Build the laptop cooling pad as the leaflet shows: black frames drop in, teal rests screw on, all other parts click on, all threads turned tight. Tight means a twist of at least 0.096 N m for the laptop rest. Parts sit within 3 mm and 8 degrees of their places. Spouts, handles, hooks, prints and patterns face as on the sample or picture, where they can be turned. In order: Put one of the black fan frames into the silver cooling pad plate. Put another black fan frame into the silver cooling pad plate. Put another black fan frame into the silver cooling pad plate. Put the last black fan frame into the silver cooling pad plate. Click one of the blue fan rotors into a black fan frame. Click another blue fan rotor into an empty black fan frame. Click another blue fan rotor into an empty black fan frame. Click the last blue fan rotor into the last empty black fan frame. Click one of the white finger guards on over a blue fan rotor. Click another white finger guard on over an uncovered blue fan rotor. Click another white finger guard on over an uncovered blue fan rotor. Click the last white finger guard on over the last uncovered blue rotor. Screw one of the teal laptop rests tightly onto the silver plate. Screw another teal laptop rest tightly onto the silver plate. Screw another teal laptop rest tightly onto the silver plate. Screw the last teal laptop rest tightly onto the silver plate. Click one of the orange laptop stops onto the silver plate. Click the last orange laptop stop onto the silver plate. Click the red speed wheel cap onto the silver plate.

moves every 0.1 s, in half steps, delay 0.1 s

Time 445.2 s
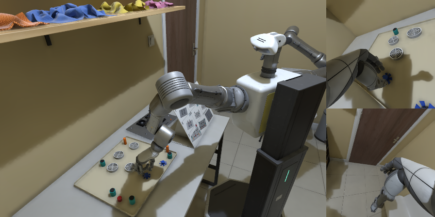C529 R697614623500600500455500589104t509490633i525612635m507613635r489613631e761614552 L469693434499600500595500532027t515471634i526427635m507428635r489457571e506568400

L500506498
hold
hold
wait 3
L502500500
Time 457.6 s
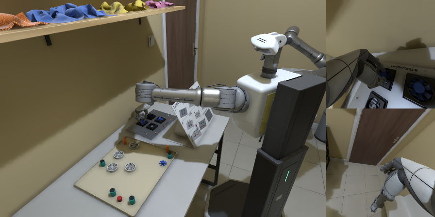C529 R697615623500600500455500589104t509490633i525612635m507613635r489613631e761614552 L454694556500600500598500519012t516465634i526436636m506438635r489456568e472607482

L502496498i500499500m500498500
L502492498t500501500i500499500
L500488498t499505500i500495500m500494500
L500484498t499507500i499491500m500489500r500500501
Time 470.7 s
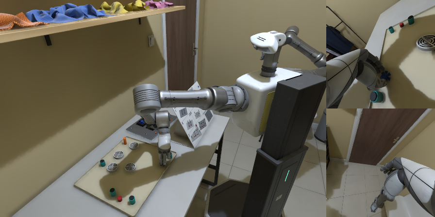C529 R697614623500600500455500589104t509490633i525612635m507613635r489613631e762614551 L491697456500600500495500600028t515472635i526427636m507427635r489456572e480587425

L500506498
L500504498
hold
hold
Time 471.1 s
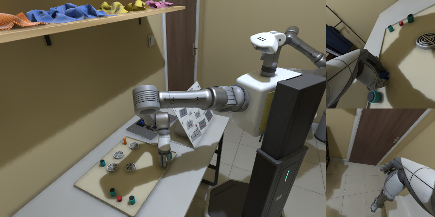C529 R697614623500600500455500589104t509490633i525612635m507613635r489613631e762614551 L491699456500600500495500600028t515472635i526427636m507427635r489456572e480589426

hold
Lt501494500i500504500m500503500
Lt501493500i500506500m500507500
Lt501493500i500506500m500510500
Lt500499500i500501500m500505500
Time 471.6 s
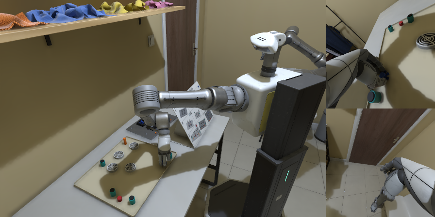C529 R697614623500600500455500589104t509490633i525612635m507613635r489613631e762614551 L491699455500600500495500600019t516467635i526431636m507432635r489456572e480589426

Lt500498500i500501500m499500500
Lt501493498i499503499m499501499r500500499
Lt501489497i499506498m500503498r500500497
Lt501489496m500504498
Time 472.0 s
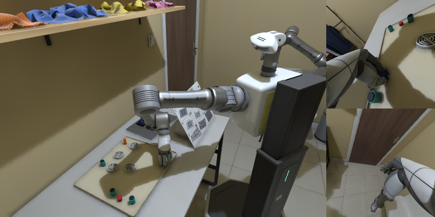C529 R697614623500600500455500589104t509490633i525612635m507613635r489613631e762614551 L491699456500600500495500600016t516466635i526433636m506434635r489456571e480589426

L502496498t501492498i499504499m500503499r500500497
L500484500t501491497r500500497
L496468506t501491498r500500497
L484456520t501491498m500502499r500500497
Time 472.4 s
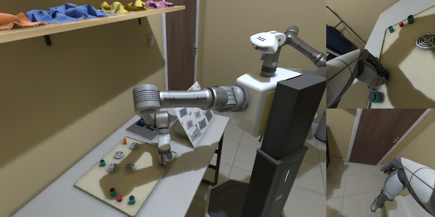C529 R697614623500600500455500589104t509490633i525612635m507613635r489613631e762614551 L490696456500600500495500600016t516465634i525433636m507434635r489456567e480588425

L472452534
L458456554t501491497i500505498r500499497
L448466572t501489497i500506498m500503499r500499497
L444476586500504500500t501488496m500504498e474522554
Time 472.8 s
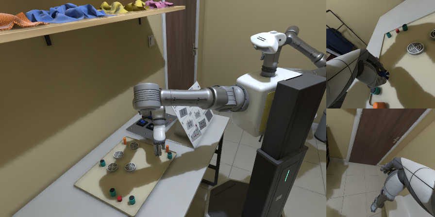C529 R697614623500600500455500589104t509490633i525612635m507613635r489613631e762614551 L483686465500600500495500600016t516465634i526433635m507434635r489456564e481585425

L448484592500510500500t501488496r500499498
L456490594500528502500t501488497
L464496594500546502500t501488497
L470498594502556502500t501488497r500499499
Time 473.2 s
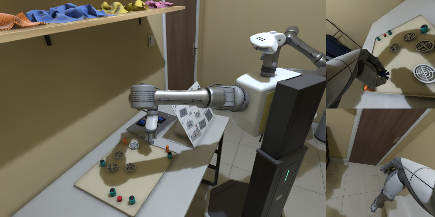C529 R697614623500600500455500589104t509490633i525612635m507613635r489613631e762614551 L472684486501600499510501599015t516465634i526433635m507435634r489455561e475591438

L478498590502562502500t501488497
L486500586502564502500t501488496
L490500586502564502500t501488496e492508556
L496502588502564500500t501489496e494506554
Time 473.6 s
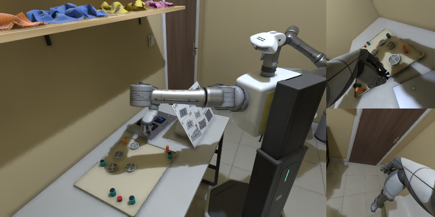C529 R697614623500600500455500589104t509490633i525612635m507613635r489613631e762614551 L468683505500600500553500585015t516465635i526433635m507435634r489454560e472595451

L500504590502564500500t501489497e496508552
L506506592500562502500t501488497e498510556
L512508594502560502500t501489497
L516510588502552502500t501489496
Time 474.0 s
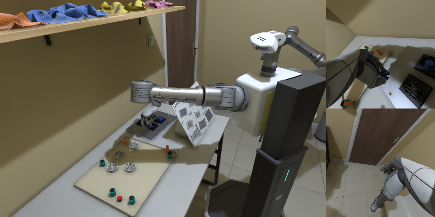C529 R697614623500600500455500589104t509490633i525612635m507613635r489613631e762614551 L468684526500600499586500551014t516465634i526433635m507435634r489454560e471597463

L518514576502540500500t501489496
L516518558502524500500t501489496
L512520540502512500500t501489497
L508520520t501490498m500502500
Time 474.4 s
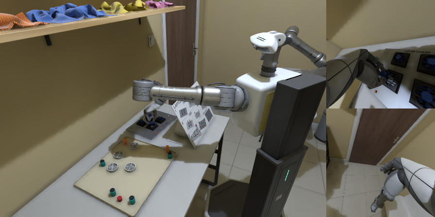C529 R697614623500600500455500589104t509490633i525612635m507613635r489613631e762614551 L471687541500600499596500529015t516465634i526433635m507435634r489454560e471600474

L502518506t501492498i499504499m500501500
L500510500t501492498
L500504498t501492498
L502502498t501492498
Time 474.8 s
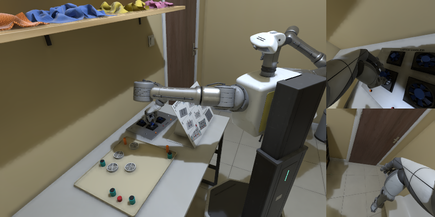C529 R697614623500600500455500589104t509490633i525612635m507613635r489613631e762614551 L472691543500600500596500528015t516465634i526433635m507435634r489454560e471602477

hold
hold
L500498498
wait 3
L498498498
hold
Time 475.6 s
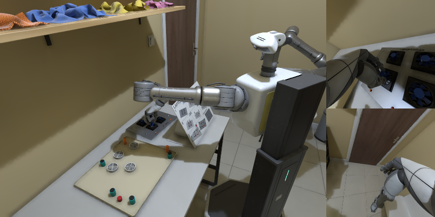C529 R697614623500600500455500589104t509490633i525612635m507613635r489613631e762614551 L472691543500600500596500528015t516465634i526433635m507435634r489454560e471602477

hold
hold
L502502496
L504504496
L504506496
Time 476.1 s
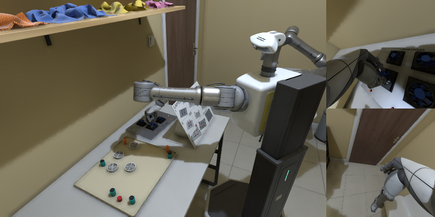C529 R697614623500600500455500589104t509490633i525612635m507613635r489613631e762614551 L472691543500600500596500528015t516465634i526433635m507435634r489454560e471603477

L502508498
L500510498
L500508498
L500506498
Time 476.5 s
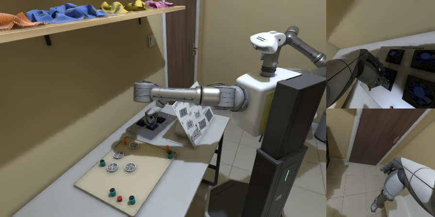C529 R697614623500600500455500589104t509490633i525612635m507613635r489613631e762614551 L472693543500600500596500528015t516465634i526433635m507435634r489454560e472604478

hold
L500502498
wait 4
Lt500496499i499502500m500501500
Lt500500499i500501500m500501500
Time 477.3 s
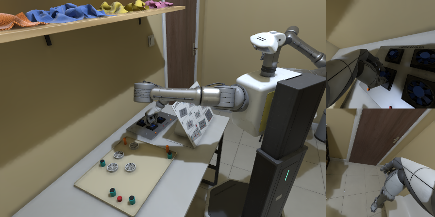C529 R697614623500600500455500589104t509490633i525612635m507613635r489613631e762614551 L472694543500600500596500528015t516465634i526433635m507435634r489454560e472604478

Lt500501500i500499500m500499500
Lt500501500
Lt500501500i500498500m500498500
Li500498500m500498500
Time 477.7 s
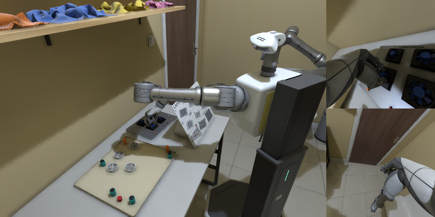C529 R697614623500600500455500589104t509490633i525612635m507613635r489613631e762614551 L472694543500600500596500528017t516466634i526432635m507434634r489454560e472604478

L500492498t499505500i500496500m500496500
L498486498i500498500m500497500
L498484500t499504500r500501503
L498486500t500501500m500498501r500501506
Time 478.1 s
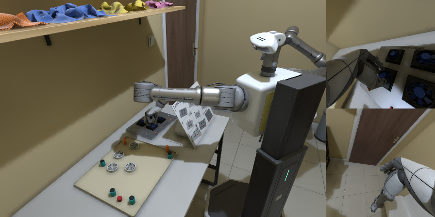C529 R697614623500600500455500589104t509490633i525612635m507613635r489613631e762614551 L472693543500600500596500528024t515470634i526429635m507431634r489454560e471604477

Li499500500r500501506
Lr500501506
Lr500501505
Lr500501504
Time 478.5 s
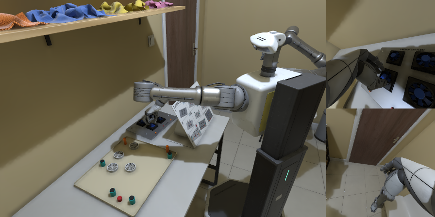C529 R697614623500600500455500589104t509490633i525612635m507613635r489613631e762614551 L472691543500600500596500528026t515471634i526429635m507429635r489455567e471603477

Lt500498500i500502500m500502500
Lt501495500i500505500m500505500
Lt501495500i500505500
Lt501495500i500505500m500505500
